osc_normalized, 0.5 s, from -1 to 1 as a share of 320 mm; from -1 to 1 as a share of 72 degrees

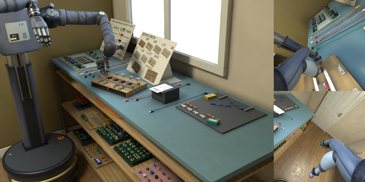R 435 72 1168, 0 0 -100, 100 0 0, 96, tips 15 -12 123, 21 106 124, 4 106 125, -13 107 122, -28 104 102. L 296 466 863, 1 0 -100, 98 21 1, 13, tips 16 -33 124, 23 -61 125, 6 -60 125, -10 -42 56, -22 -41 51. Base. Camera 2052 -331 1544, -79 47 -40, 52 85 -5

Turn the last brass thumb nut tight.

[0.000, 0.000, 0.000, 0.000, 0.000, 0.000, -1.00, 0.000, 0.000, 0.000, 0.000, 0.000, 0.000, 0.000, 0.000, 0.000, 0.000, 0.000, 0.000, 0.000, 0.000, 0.000, 0.000, 0.002, -0.003, -0.003, -0.002, -0.760, 0.99, 0.000, 0.000, 0.000, 0.000, 0.000, 0.000, 0.000, 0.000, 0.000, 0.000, 0.000, 0.000, 0.000, 0.000, 0.000, 0.000, 0.000, 0.000]
